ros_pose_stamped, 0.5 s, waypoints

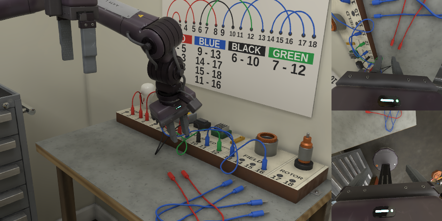R 303 -53 379, 0 0 -100, 0 -100 0, 110. L 591 47 132, 33 19 -93, -94 3 -33, 27. Base. Camera 106 -675 512, 49 80 -34, 85 -52 0
right_pose: {position: {x: 0.3035, y: -0.0530, z: 0.3789}, orientation: {x: 1.000, y: 0.000, z: -0.001, w: 0.001}}
right_gripper: {position: 0.1100}
left_pose: {position: {x: 0.5909, y: 0.0470, z: 0.1319}, orientation: {x: -0.694, y: 0.693, z: -0.047, w: 0.188}}
left_gripper: {position: 0.0265}
base: {forward: 0.0000, left: 0.0000, turn_left: 0.000}

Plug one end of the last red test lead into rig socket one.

right_pose: {position: {x: 0.3034, y: -0.0537, z: 0.3789}, orientation: {x: 1.000, y: 0.000, z: -0.001, w: 0.000}}
left_pose: {position: {x: 0.5702, y: 0.0506, z: 0.0476}, orientation: {x: -0.577, y: 0.797, z: 0.105, w: 0.142}}
